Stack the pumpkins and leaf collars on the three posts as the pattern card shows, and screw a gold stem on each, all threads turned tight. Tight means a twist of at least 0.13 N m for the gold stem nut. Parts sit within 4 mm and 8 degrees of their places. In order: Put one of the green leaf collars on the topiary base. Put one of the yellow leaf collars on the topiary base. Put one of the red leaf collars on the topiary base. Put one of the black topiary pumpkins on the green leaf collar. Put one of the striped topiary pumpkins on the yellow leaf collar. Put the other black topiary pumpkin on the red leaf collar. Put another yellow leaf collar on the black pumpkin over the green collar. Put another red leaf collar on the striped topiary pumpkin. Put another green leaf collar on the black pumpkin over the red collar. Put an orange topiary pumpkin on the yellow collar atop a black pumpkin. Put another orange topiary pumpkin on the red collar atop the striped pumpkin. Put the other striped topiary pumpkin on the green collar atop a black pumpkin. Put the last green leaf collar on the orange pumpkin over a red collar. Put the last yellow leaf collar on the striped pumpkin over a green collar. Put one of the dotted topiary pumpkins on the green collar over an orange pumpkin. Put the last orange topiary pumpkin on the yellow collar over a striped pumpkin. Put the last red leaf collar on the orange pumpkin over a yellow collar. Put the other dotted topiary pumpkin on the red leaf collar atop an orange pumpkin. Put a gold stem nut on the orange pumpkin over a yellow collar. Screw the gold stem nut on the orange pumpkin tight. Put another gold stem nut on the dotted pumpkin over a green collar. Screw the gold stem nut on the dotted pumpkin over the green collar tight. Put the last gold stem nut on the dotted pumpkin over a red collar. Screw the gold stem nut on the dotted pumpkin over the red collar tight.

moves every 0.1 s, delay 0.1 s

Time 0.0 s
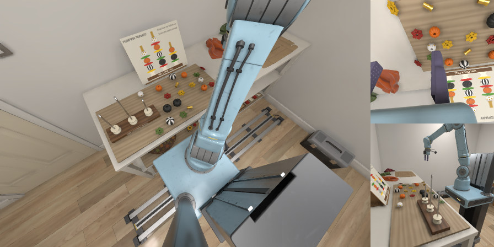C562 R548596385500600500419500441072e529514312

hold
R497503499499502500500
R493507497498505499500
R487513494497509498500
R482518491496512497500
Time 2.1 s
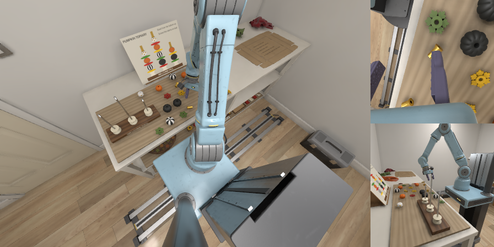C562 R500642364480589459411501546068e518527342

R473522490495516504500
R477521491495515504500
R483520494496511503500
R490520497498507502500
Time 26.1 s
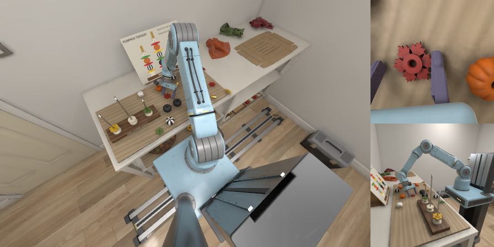C562 R462669396477584451409500542066e499565374

hold
hold
hold
hold
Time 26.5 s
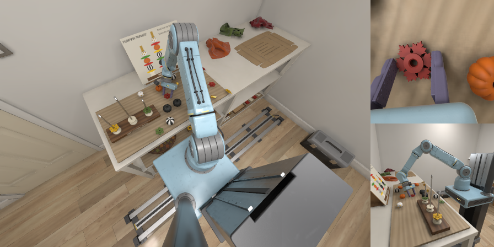C562 R462669396477584450409500542048e499565374

R500500500500500500492
hold
hold
hold
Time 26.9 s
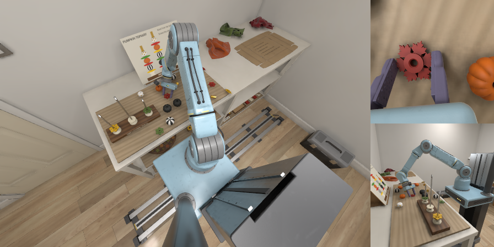C562 R462669396477584451409500542047e499565374

hold
R500491500
R499481499
R496470495
R492463490
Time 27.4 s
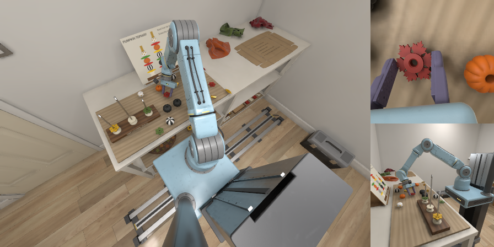C562 R462662395477584451409500542047e499560371

R485461482
R479463475500501500500
R476464472
R477464472499501500500e497473474
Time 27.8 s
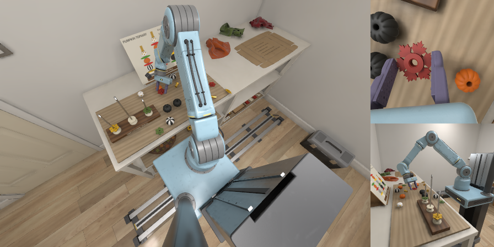C562 R455648387477584451410500543047e497549363

R477464472499502500500
R476464471
R476465470500501500500
R477465471
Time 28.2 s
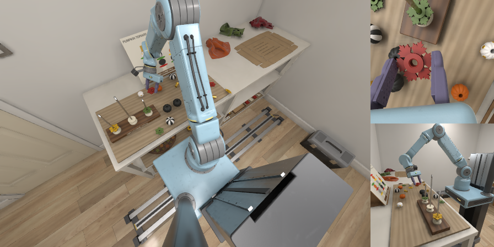C562 R445632374476584451410500545047e495538351

R477465471500501500500
R476466470
R476467469499501501500
R476467470499502501500
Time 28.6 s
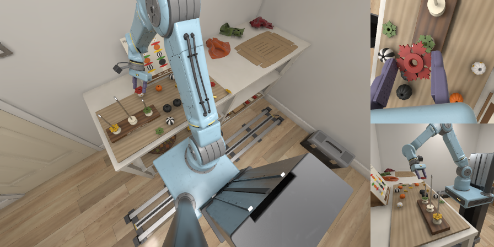C562 R435617361475584452411500546047e494529338

R479469472500502500500
R480472475
R485479480
R489486486
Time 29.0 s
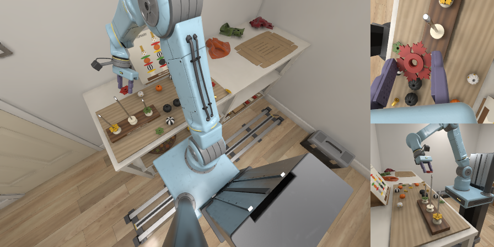C562 R426604349474584452412500548047e494523328

R494492493
hold
hold
R501501500500501500500
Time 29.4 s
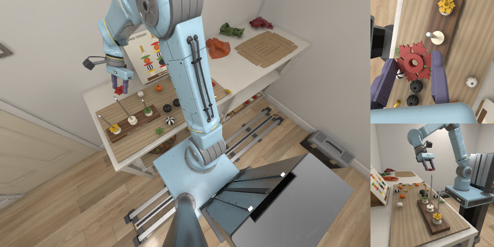C562 R424601346474584452412500548047e493522325

hold
R500500500500500500500
R498500500
R492500496
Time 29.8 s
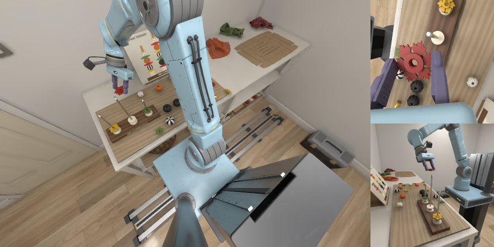C562 R424601346474584452412500548047e493522325

R486501492
R483501491
R483500492
R488501494
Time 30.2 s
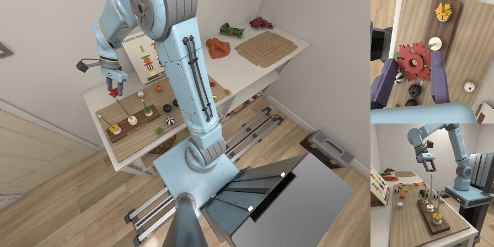C562 R418602343474584452412500548047e491523325

R493503496
R497505499
R499506500
R500508500
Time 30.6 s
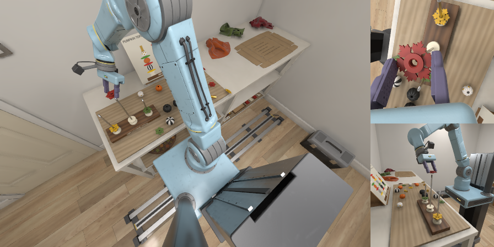C562 R415603342474584452412500548047e489523325

R501510500
R501512500
R500516500
R500525500
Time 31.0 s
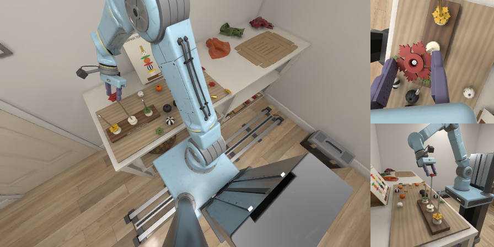C562 R415608342474584452412500548047e488524326

R500535500
R500539500
R500539500
R500539500e490516519
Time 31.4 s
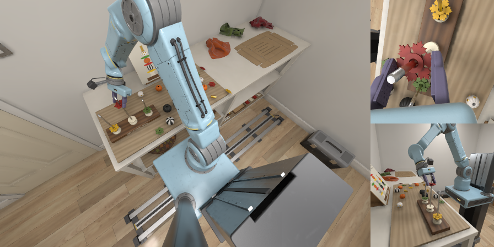C562 R415623342474584452412500548047e483529331

R500539500
R500539500
R500539500
R500539500
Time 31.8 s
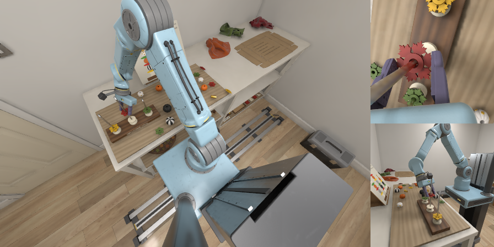C562 R415640342474584452412500548047e478536339

R500538500
R500529500
R501518500
R501509500
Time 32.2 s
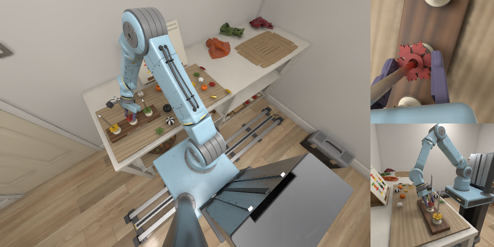C562 R415654342474584452412500548047e473545346

R500506500
hold
R500500500500500500513
hold
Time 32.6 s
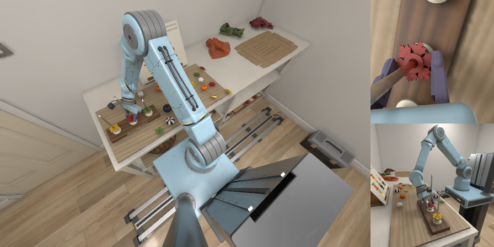C562 R415656342474584452412500548047e472547348

hold
hold
hold
R498500501
R496500502
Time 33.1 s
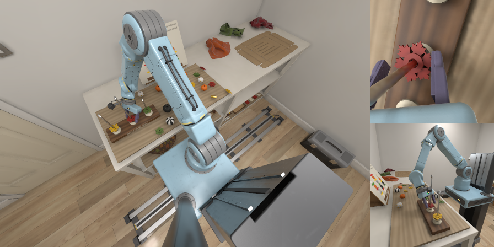C562 R415656342474584452412500548060e472547348

hold
R499500501
hold
hold
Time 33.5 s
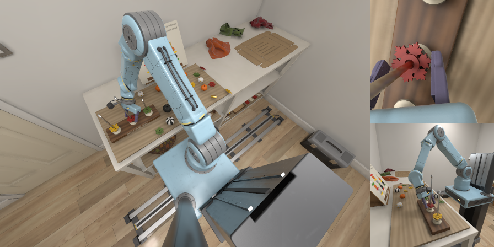C562 R414656342474584452412500548060e472547348

R502493504
R503484507500501500500
R502472507500503500500
R500465506501504499503
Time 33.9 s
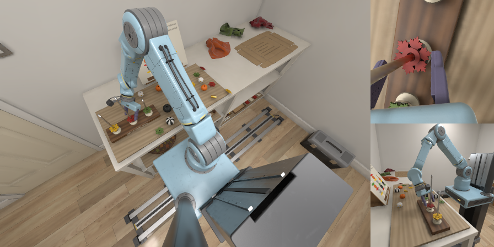C562 R415651344473584453413500549060e473545347

R506463509500506498500
R516467514499508499505
R528480520499506500500
R536492524499503500504
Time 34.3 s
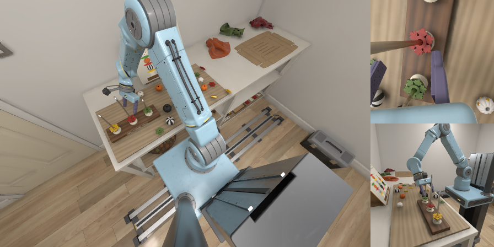C562 R420637349470584455418501558066e480536340

R540503525
R542509524500501501500
R542514521500500501500
R541517518500498500500
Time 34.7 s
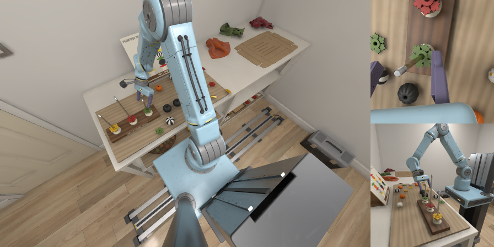C562 R437638360468584456419501559070e490534344

R541519517500498500500
R541519515501498500500e522508518
R538519512e521508517
R532519510500499500500e516509515
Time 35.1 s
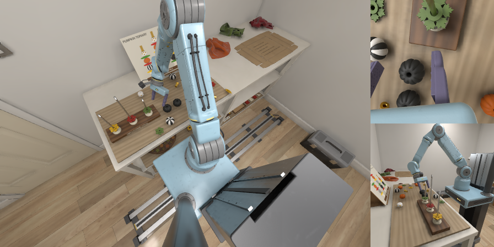C562 R456648368469584455418500557070e501538353

R522518506e508510513
R511517502500499500500
R503511501
R501504500
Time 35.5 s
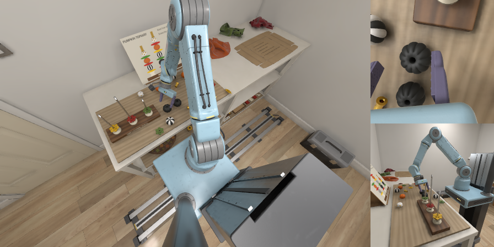C562 R463654369470584454417500556070e503541358

hold
hold
R499510500
R500521499
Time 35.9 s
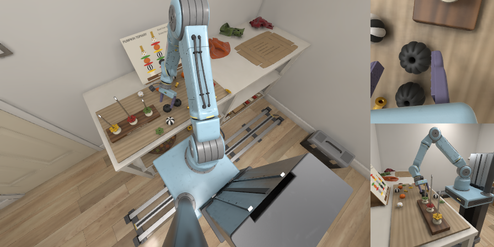C562 R463655369470584455417500556070e503542358

R500525499
R500523499
R501517499
R503511498
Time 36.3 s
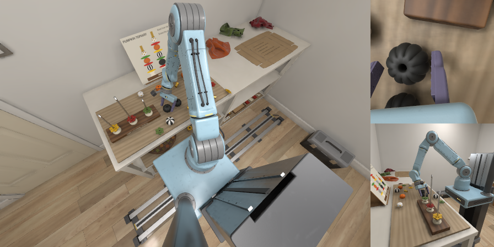C562 R463665369470584454417500555070e502549364

R504506497
R503503498
R502501499
hold
